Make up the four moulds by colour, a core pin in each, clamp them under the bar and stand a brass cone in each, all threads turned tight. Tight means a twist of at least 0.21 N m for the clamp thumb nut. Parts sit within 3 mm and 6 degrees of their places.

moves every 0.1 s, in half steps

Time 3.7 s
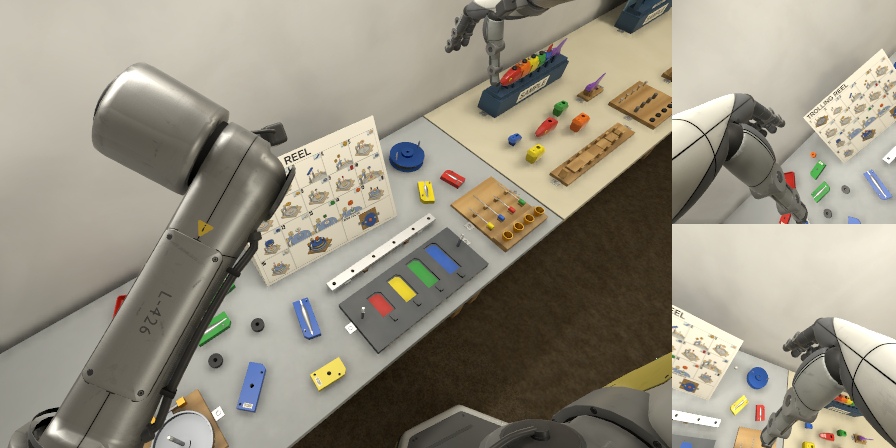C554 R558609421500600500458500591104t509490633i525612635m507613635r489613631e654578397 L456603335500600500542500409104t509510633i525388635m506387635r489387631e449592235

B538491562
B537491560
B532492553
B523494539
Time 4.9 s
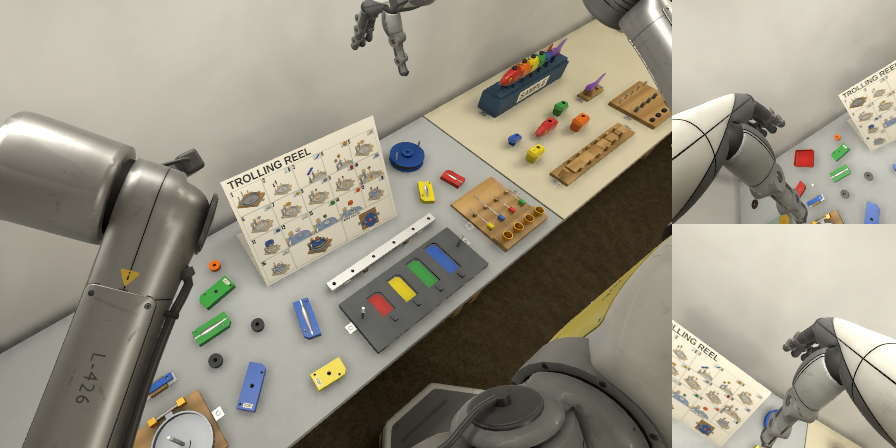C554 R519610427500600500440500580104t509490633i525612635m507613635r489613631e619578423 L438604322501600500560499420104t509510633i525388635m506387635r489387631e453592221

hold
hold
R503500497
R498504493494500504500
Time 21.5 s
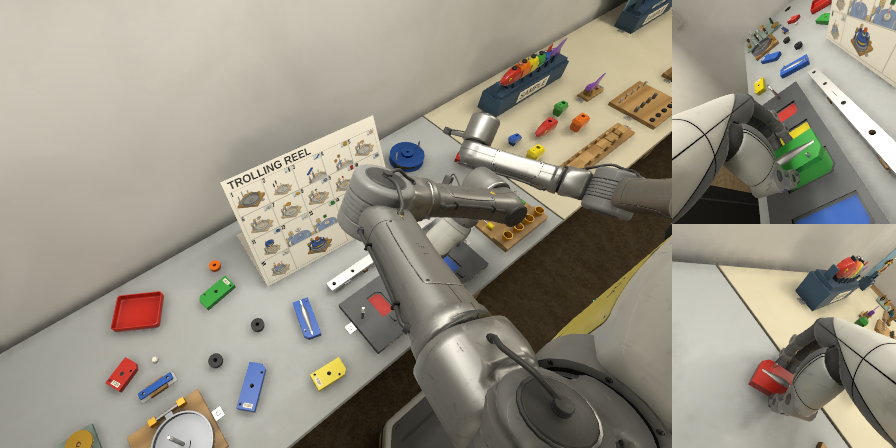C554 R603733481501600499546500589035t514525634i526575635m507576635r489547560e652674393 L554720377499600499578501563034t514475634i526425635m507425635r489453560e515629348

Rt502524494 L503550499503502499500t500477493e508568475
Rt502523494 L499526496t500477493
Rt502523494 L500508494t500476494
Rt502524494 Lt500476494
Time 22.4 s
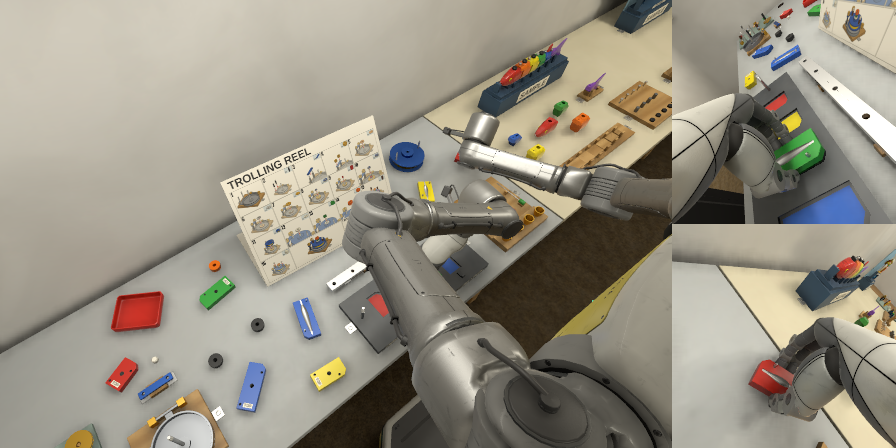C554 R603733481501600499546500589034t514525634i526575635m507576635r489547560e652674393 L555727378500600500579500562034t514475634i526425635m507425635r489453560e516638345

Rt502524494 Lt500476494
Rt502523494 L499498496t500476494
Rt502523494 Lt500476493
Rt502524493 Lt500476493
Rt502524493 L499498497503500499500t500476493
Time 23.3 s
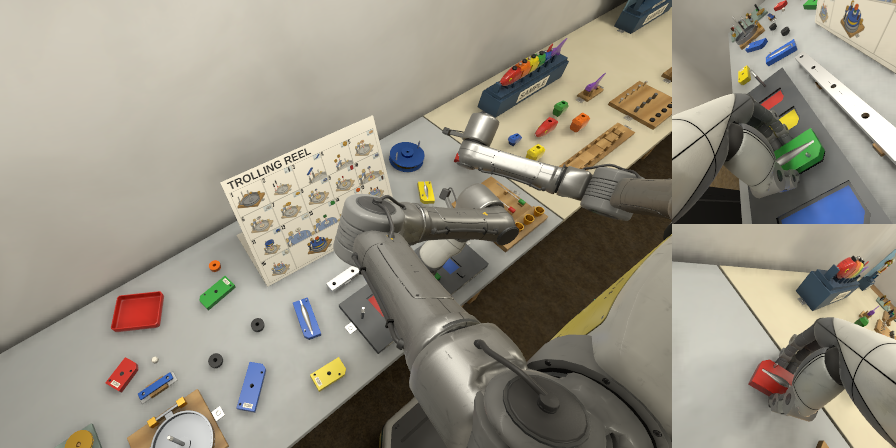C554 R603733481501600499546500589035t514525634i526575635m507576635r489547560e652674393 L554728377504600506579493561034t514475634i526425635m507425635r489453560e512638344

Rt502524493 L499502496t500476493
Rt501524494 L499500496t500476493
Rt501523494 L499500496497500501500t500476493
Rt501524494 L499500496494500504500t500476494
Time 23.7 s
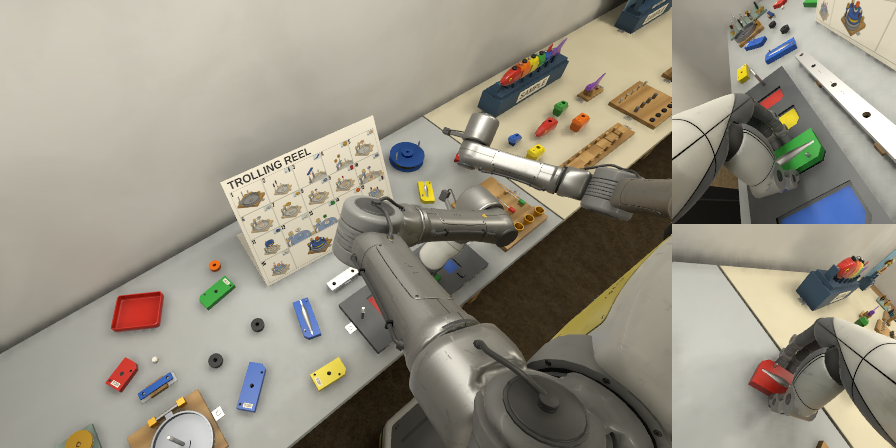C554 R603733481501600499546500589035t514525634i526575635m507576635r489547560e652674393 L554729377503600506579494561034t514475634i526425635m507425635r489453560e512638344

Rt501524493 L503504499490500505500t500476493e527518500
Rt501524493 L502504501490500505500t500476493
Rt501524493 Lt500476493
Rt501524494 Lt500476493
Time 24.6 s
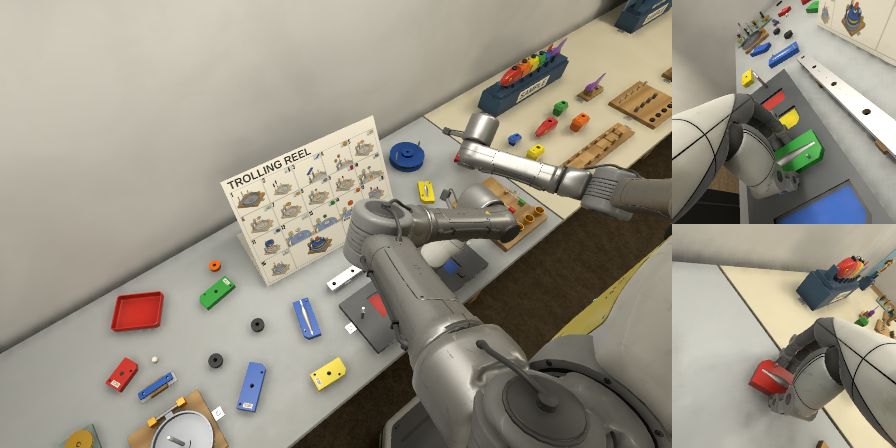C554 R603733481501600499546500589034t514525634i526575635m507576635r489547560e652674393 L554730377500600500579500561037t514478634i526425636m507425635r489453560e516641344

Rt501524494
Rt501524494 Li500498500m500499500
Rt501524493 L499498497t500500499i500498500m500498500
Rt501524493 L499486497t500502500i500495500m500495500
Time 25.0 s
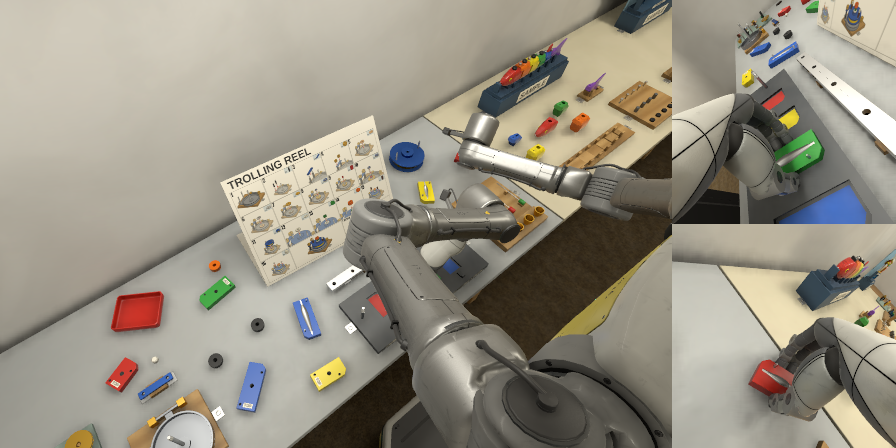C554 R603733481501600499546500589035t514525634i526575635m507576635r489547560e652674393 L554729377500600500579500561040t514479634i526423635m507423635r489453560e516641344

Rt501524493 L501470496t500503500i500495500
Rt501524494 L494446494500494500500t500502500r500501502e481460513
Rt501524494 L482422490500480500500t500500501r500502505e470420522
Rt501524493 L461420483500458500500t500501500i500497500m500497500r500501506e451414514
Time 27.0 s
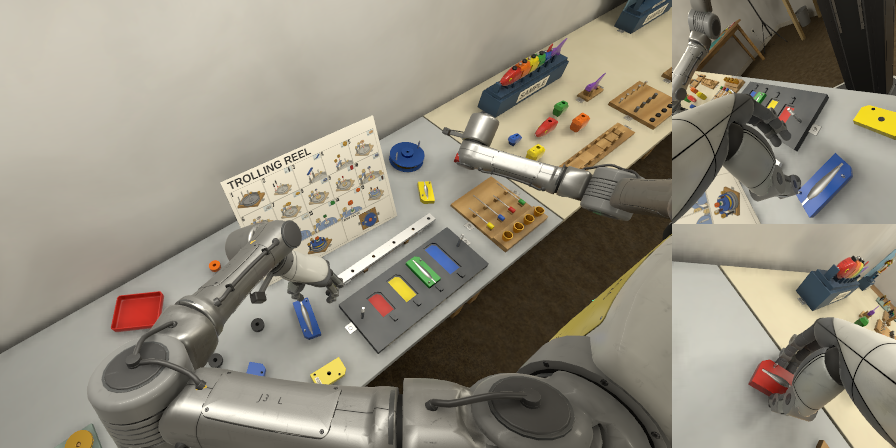C554 R603733481501600499546500589035t514525634i526575635m507576635r489547560e652674393 L484712350500600500402500482049t513482634i526416635m507416635r489457571e447619276

Rt501524493 L456554482503452499500e498524453
Rt501524493 L478566491502474501500e506536487
Rt501524493 L493558496
Rt501524493 L501538498
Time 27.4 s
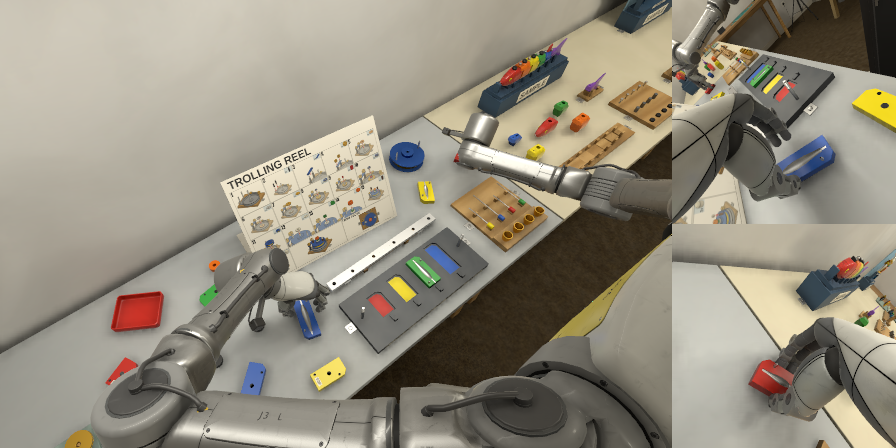C554 R603733481501600499546500589034t514525634i526575635m507576635r489547560e652674393 L479725348501600500406501465049t513482634i526416635m507416635r489457571e448625270

Rt501524493 L503516497
Rt501524493
Rt501523493 L503498499
Rt501523493
Rt501524494
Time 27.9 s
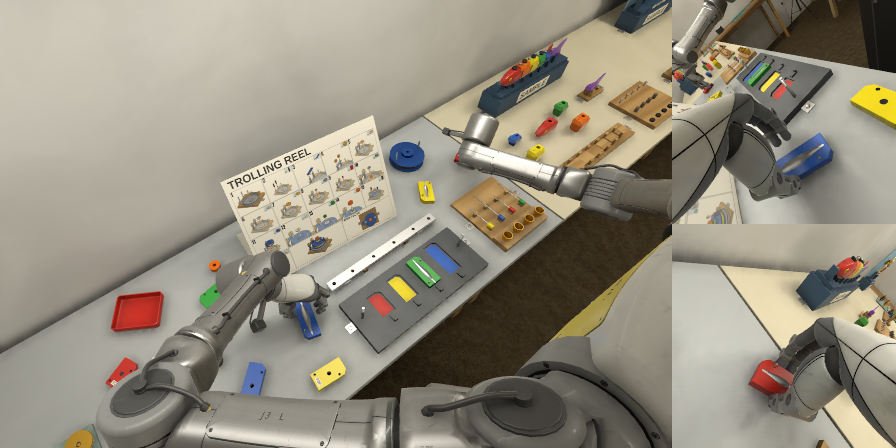C554 R603733481501600499546500589035t514525634i526575635m507576635r489547560e652674393 L479726348500600500406500465049t513482634i526416635m507416635r489457571e448626270

Rt501524494
Rt501524494 L504496499
Rt501524494
Rt501524494 L502498501
Rt501524493
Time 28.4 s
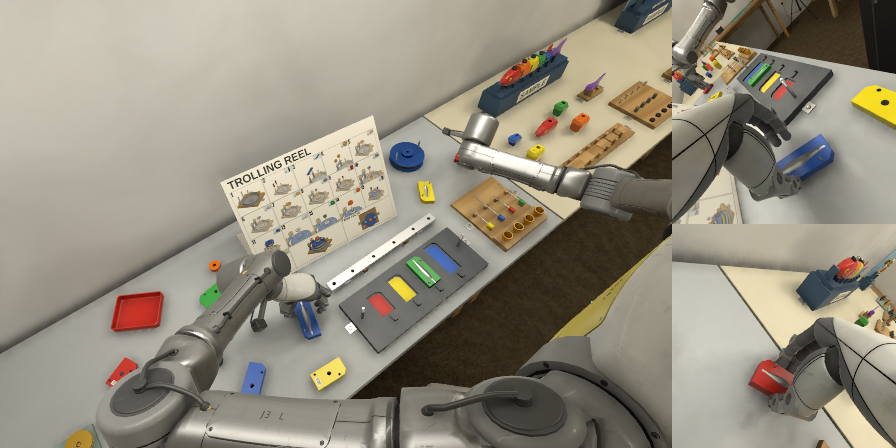C554 R603733481501600499546500589035t514525634i526575635m507576635r489547560e652674393 L480725348500600500406500466049t513482634i526416635m507416635r489457571e448626271

Rt501524493
R501494498t501524493 L501500496
R501480498t501524494 L501512496500498500500
R501458498500498500500t501524493 L503526497t500499500i500501500m500501500
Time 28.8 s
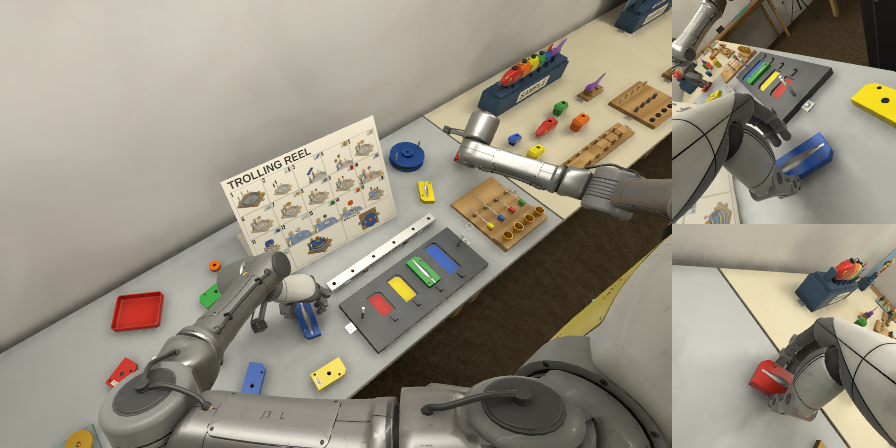C554 R603730481501600499546500589035t514525634i526575636m507576635r489547560e652674393 L480728348500600500406500465049t513482634i526416635m507416635r489457571e448627271

R500430494500494500500t501524493 L503532497t501496500i500505500m500505500
R499410485500486500500t501524493e534478513 L501528496
R494414460500464500500t501524493e561476505 L501516496t501496500i500505500m500505500
R489430436500442500500t501524493e585476491 L503504499499500502500t500497500i500504500m500505500
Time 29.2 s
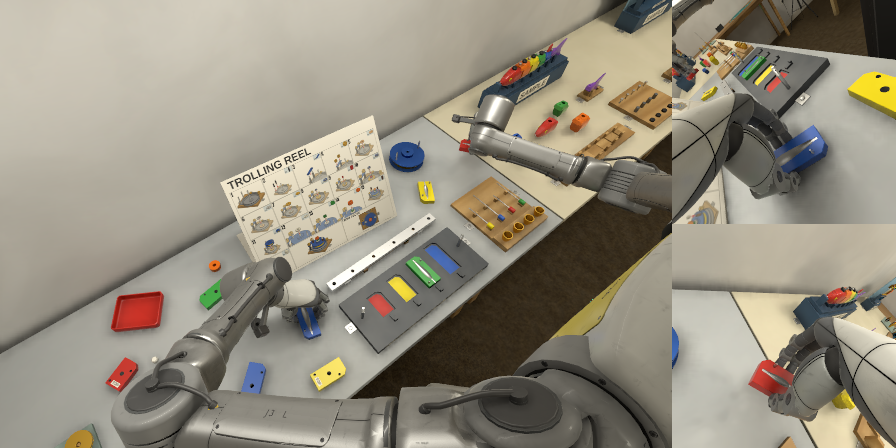C554 R601713475501600500528500596034t514525634i526575636m507576635r489547560e661670394 L480733348500600500406500465039t514477634i526422635m507422635r489457571e450631272

R486458418500426500500t501524493 Lt500497500i500504500m500505500
R484482411497416501500t501523493 Lt500501500i500499500m500499500
R481494408497412501500t501523493 Lt500492499i499503500m500503499r500500499
R479498407497412501500t501524493e579452490 Lt501482496i499507498m500507497r500500497
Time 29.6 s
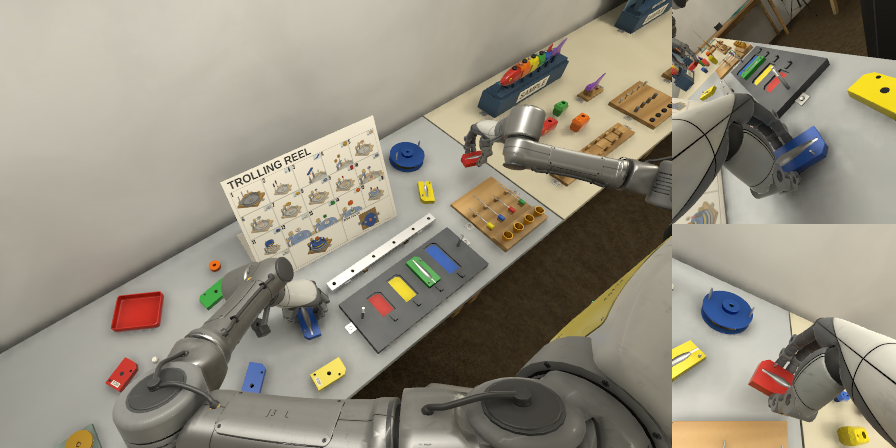C554 R597709457501600501468500595035t514525634i526575636m507576635r489547560e681664389 L480733348500600500406499465037t514476634i525423635m507423635r489456571e450631272

R479500409497414501500t501524494e567442500 Lt502476494i499512497m499511496
R477498413497414501500t501523494e555434511 Lt501478494r500500497
R475498414497414501500t501523494 Lt502477494i499512497m499512496r500500497
R474498416497414501500t501524494 Lt501477494r500500497
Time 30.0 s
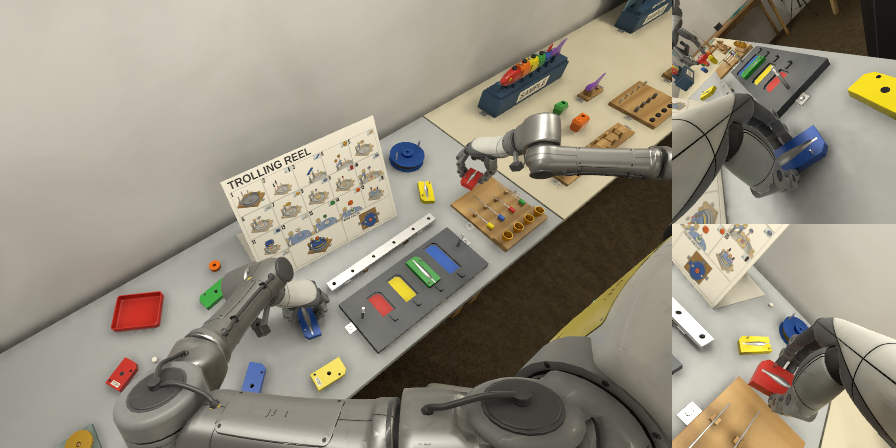C554 R592710438502600501418501557035t514525634i526575636m507576635r489547560e693651390 L480733348500600500406499465034t514475634i526424635m506424635r489456566e450631272

R474498418497412503500t501524494 Lt501477494r500500497
R472498422497412503500t501524494 Lt501477494r500499497
R470496423497414501500t501524493 Lt501477494m500511497r500499497
R469496425497416501500t501524493 Lt501477494r500499497
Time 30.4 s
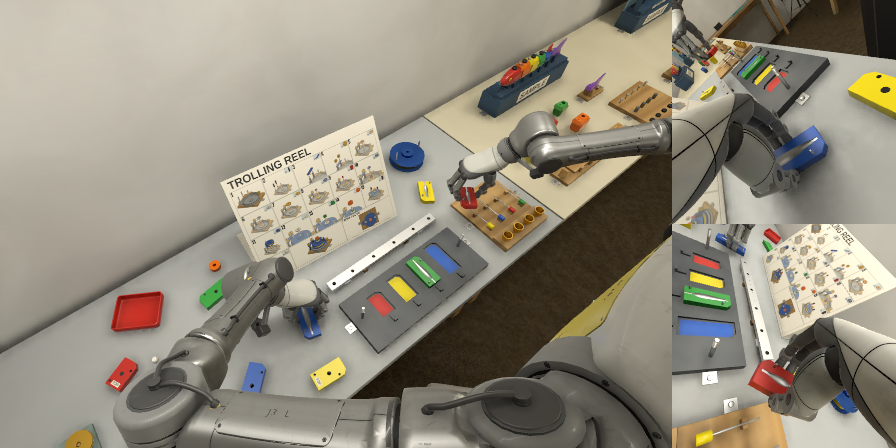C554 R586710422501600501400501496035t514525634i526575636m507576635r489547560e692636400 L480733348499600500406499465034t514475634i526424635m507424635r489455563e450631272

R469496427497414501500t501524493 Lt501477494
R467496426498414499500t501524493e433492546 Lt501477494r500499498
R462496427496414499500t500524493e422514540 Lt501477494r500498499
R461498431496412499500t500524493 Lt501477494
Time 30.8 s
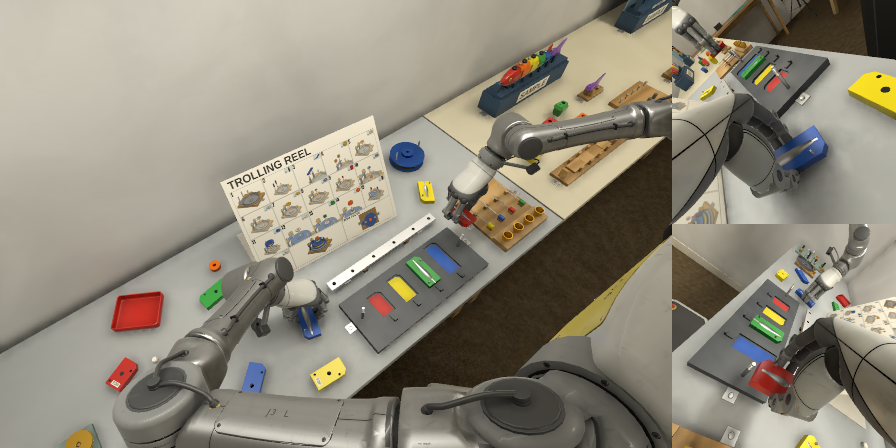C554 R578710407500600501422501437034t514525634i526575636m507576635r489547560e680632410 L480733348499600500406499465034t514475634i526424635m507424635r489454560e450631272

R460498435497412501500t500524493 Lt501477494
R458498434498414499500t500524493 Lt501477494
R458496434498414499500t500524493 Lt501477494
R457496438498414499500t500524493 Lt501477494
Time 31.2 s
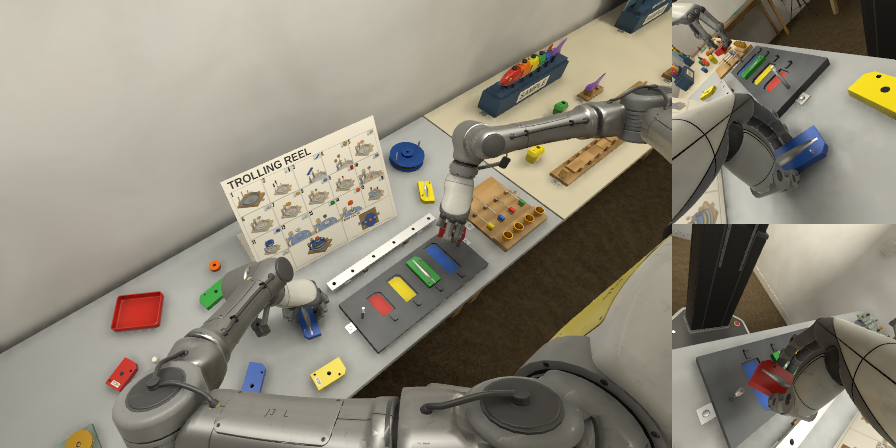C554 R569710394500600500476500403034t514525634i526575636m507576635r489547560e660638416 L480733348499600500406499465034t514475634i526424635m507424635r489453560e450631272

R454498439498414499500t500524493 Lt501477494
R454498441500412500500t500524493 Lt501477494
R453498443500414500500t500524493 Lt501477494
R453498443501414498500t500524493e359504493 Lt501477494
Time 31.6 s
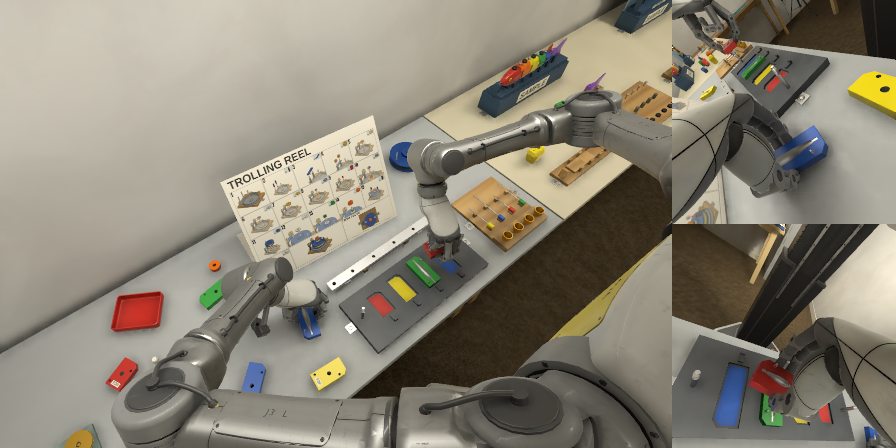C554 R559710382499600499539500408034t514525634i526575636m507576635r489547560e633642418 L480733348500600500406499465034t514475634i526424635m507424635r489453560e450631272

R451498444501414498500t500524493e360498485 Lt501477494
R449496448500414500500t500524493 Lt501477494
R449496450500414500500t500524493e365478469 Lt501477494
R448498452500416500500t500524493e359448468 Lt501477494
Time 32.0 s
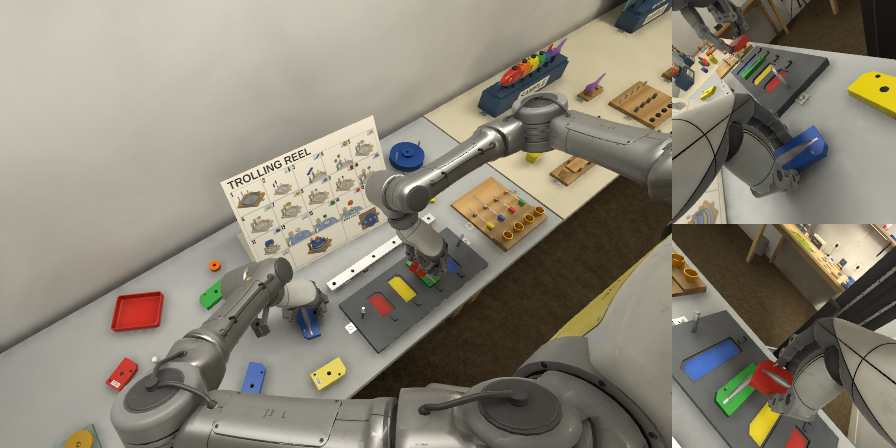C554 R548710371500600499587499450034t514525634i526575636m507576635r489547560e605640413 L480733348500600500406499465034t514475634i526424635m507424635r489453560e450631272

R447498456502416501500t500524493e359432461 L503498499t500477494
R447496456502416501500t500524493m500489496e368428452 Lt500477494
R446496458500416500500t500524493e378432440 Lt500477494
R448498460499416502500t500524494e401456435 Lt500477494
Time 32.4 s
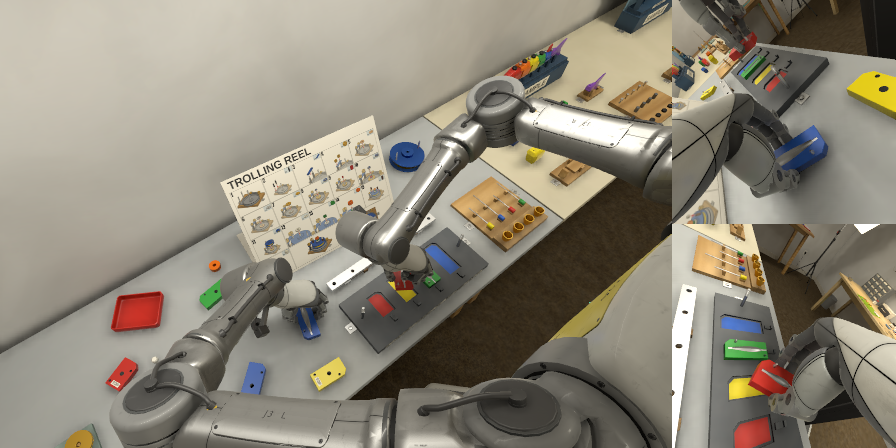C554 R536710362501600499599499511034t514525634i526575636m507576635r489547560e576625403 L479733348500600500406500465034t514475634i526424635m507424635r489453560e450631272

R449512463499416502500t500524494e425488434 Lt500477494
R452528466499424502500t500524494e439510434 Lt500477494
R466552474499446502500t500524493 Lt500477494
R481566486499470502500t500524493 Lt500477494
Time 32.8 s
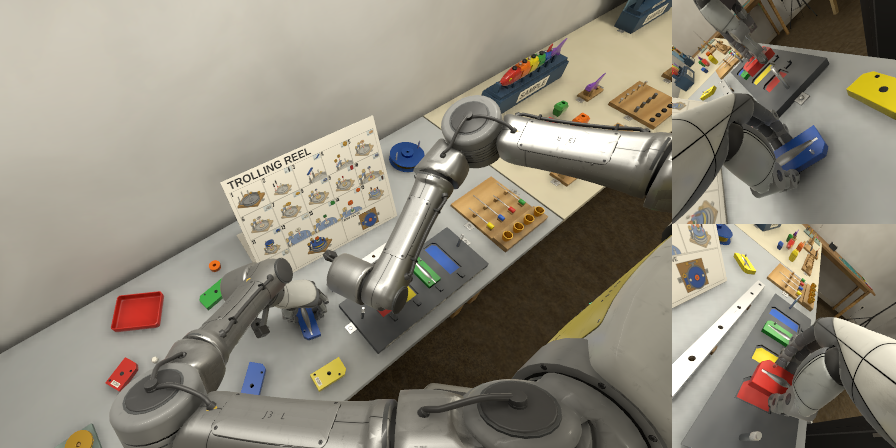C554 R526719356501600499582499557035t514525634i526575635m507576635r489547560e563626390 L480733348500600500406500465034t514475634i526424635m507424635r489453560e450631272

R494562494499486502500t500524493 Lt500477494
R501548498t500524494 Lt500477494
R504526499t500524494 Lt500477494
R504506499501502503500t500524494 Lt500477494
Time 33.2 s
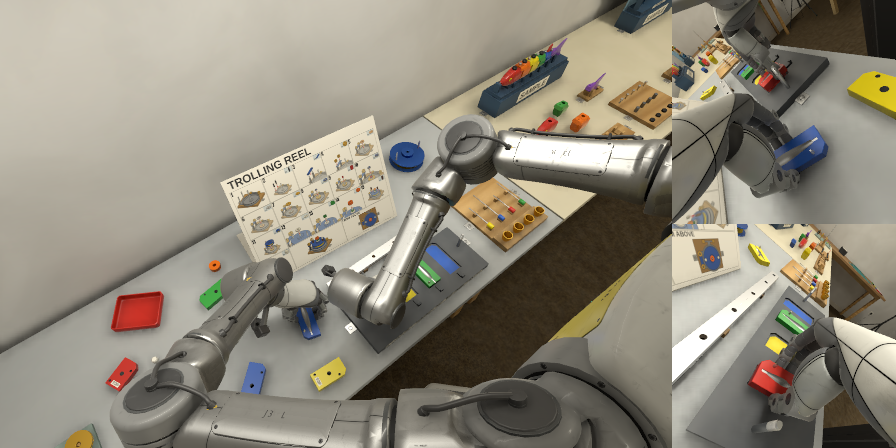C554 R526727355501600499580499560035t514525634i526575635m507576635r489547560e562632385 L480733348500600500406500465034t514475634i526424635m507424635r489453560e450631272

Rt500524493 Lt500477494
Rt500524493 Lt500477494
Rt500524493 Lt500477494
Rt500524494 Lt500477494
R506498500t500524494 Lt500477494
Rt501524494 Lt500477494
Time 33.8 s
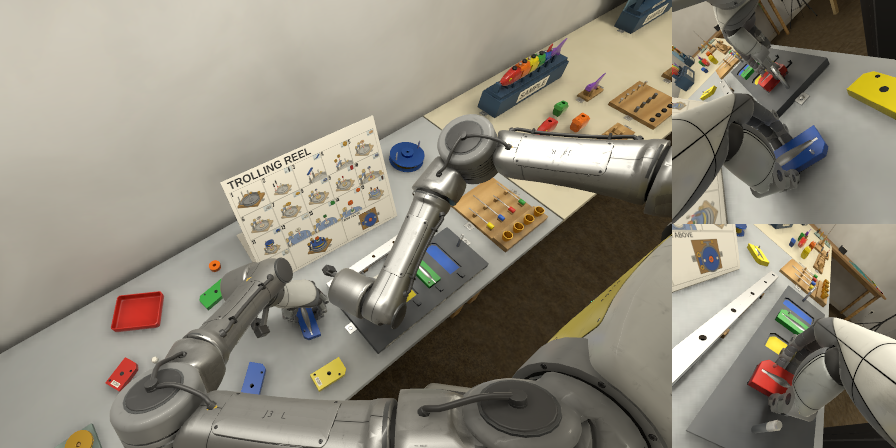C554 R526727355501600500581500559035t514525634i526575635m507576635r489547560e562632386 L480733348500600500406500465034t514475634i526424635m507424635r489453560e450631272

R506500502t501524493 Lt500477494
Rt501524493 Lt500477494
Rt501524493 Lt500477494
Rt501524494 Lt500477494
R503498499499500504500t501524494 Lt500477494
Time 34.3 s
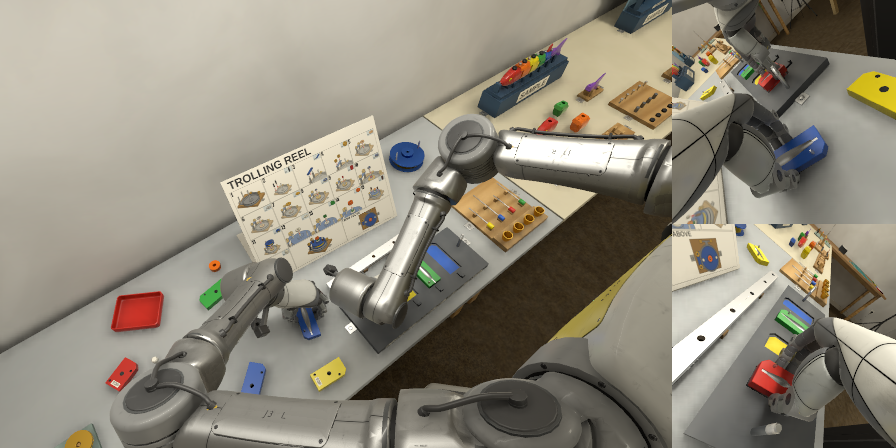C554 R526727356501600500581500559034t514525634i526575636m507576635r489547560e562633386 L480733348500600500406500465034t514475634i526424635m507424635r489453560e450631272

R504500501498502512500t501524494 Lt500477494
R506502502498504514500t501524493 Lt500477494
R506502502499502510500t501524493 Lt499477494
R504502499t501524493 Lt499477494
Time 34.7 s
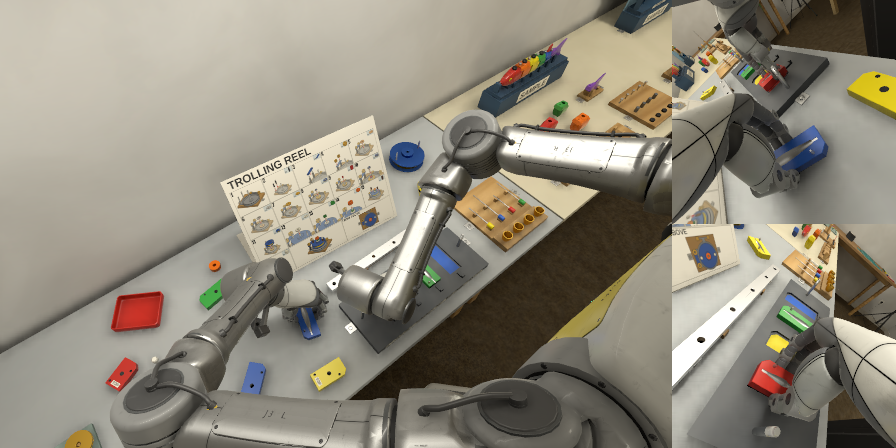C554 R526728356493600498581507558034t514525634i526575635m507576635r489547560e565633389 L480733348500600500406500465034t514475634i526425635m507424635r489453560e450631272

Rt501524494 Lt499477494
R504500499t501524494 Lt499477494
R505500497501500498500t501524494 Lt499477494
R504502499500500494500t501524493 Lt499477494
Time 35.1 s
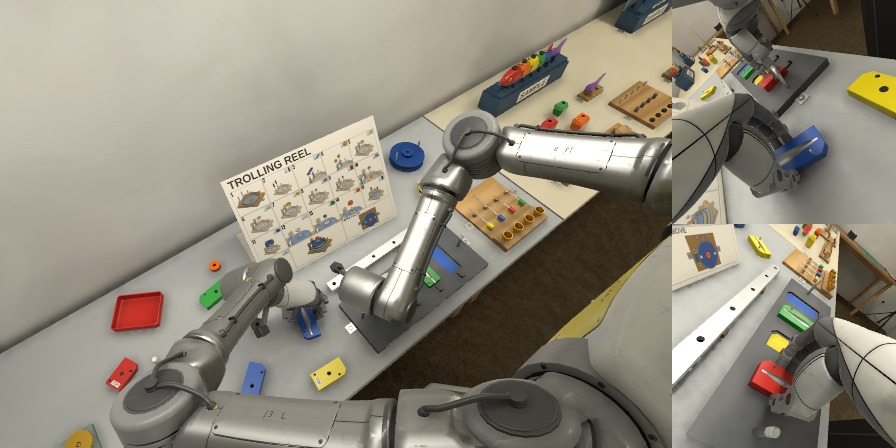C554 R527729355493600499581507558035t514525634i526575635m507576635r489547560e565633389 L480733348500600500406500465034t514475634i526424635m507424635r489453560e450631272

R500504500500500487500t501524493 Lt499477494
R498504499502500488500t501524493 Lt499477494
Rt501524493 Lt499477494
Rt501524494 Lt499477494
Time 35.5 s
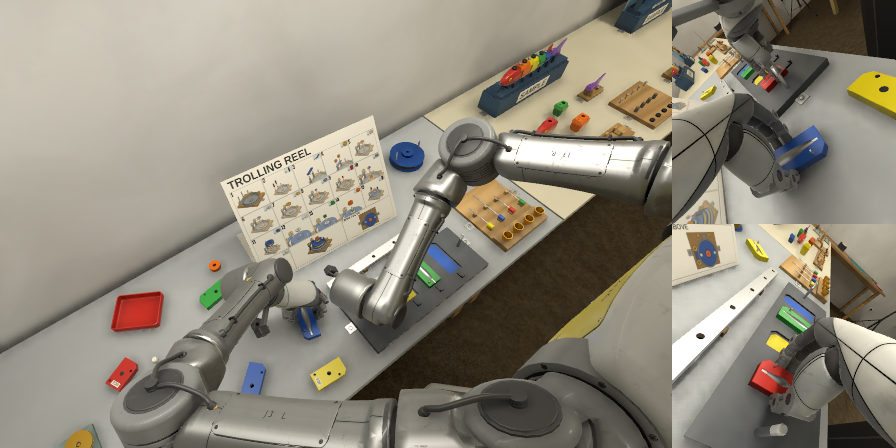C554 R526730356500600500581500558034t514525634i526575635m507576635r489547560e563634385 L480733348500600500406500465034t514475634i526424635m507424635r489453560e450631272

R503500499t501524494 Lt499477494
Rt501524493 Lt499477494
Rt500512497i499494498m500495498 Lt499477494
Rt500501500i499500500m500499500 Lt499477494
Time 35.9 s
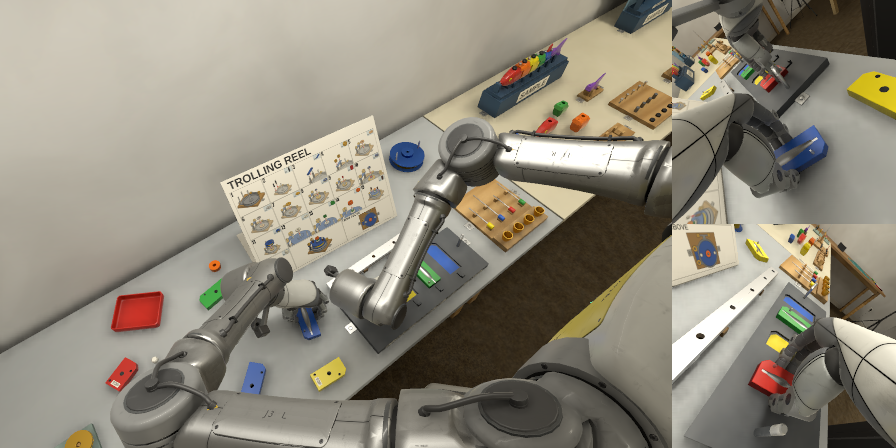C554 R526730356500600500581500558035t514524634i526575635m507576635r489547560e563634385 L480733348500600500406500465034t514475634i526424635m507424635r489453560e450631272

Rt500499500i500501500m500501500 Lt499477494
Lt499477494
Ri500501500m500501500 Lt499477494
R503498499t500499500i500502500m500501500 Lt499477494
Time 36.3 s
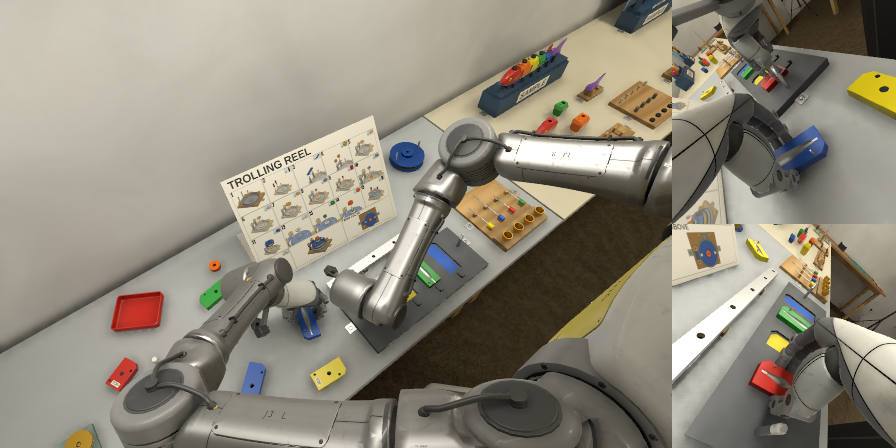C554 R526730356500600499581500558038t514522634i526576635m507577635r489547560e563634385 L480733348500600500406500465034t514475634i526424635m507424635r489453560e450631272

R503488499t499496500i500505500m500505500 Lt499477494
R502470501i500506500 Lt499477494
R510444503500508500500i500504500m500503500r500499503 Lt499477494
R523420505500522500500t500498500i500503500m500502500r500498506 Lt499477494
